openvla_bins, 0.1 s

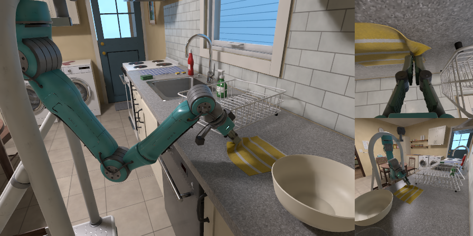R 209 76 760, 60 55 58, -41 -41 81, 2. Camera 1339, -4 -91 -41

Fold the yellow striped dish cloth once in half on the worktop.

138 130 113 131 132 132 15
